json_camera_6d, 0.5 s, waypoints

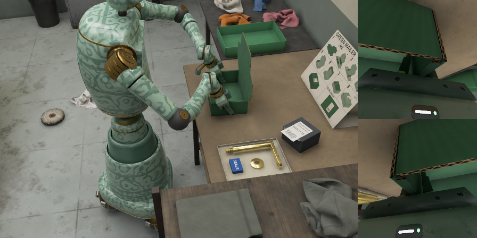R 249 -43 1922, 53 62 58, -6 -65 75, 21. L 232 -213 2119, 51 57 65, -11 -71 70, 30. Base. Camera 1282, -6 -75 -66
{"right": {"position": [0.249, -0.043, 1.922], "rotation": [-0.844, 0.437, 0.311, -0.061, -0.654, 0.754], "gripper": 0.021}, "left": {"position": [0.232, -0.213, 2.119], "rotation": [-0.855, 0.424, 0.298, -0.107, -0.707, 0.699], "gripper": 0.030}, "base": [0.000, 0.000, 0.000]}

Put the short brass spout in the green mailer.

{"right": {"position": [0.237, -0.082, 1.880], "rotation": [-0.896, 0.372, 0.245, -0.066, -0.656, 0.752], "gripper": 0.045}, "left": {"position": [0.211, -0.292, 2.061], "rotation": [-0.890, 0.273, 0.365, 0.111, -0.646, 0.755], "gripper": 0.060}, "base": [0.000, 0.000, 0.000]}
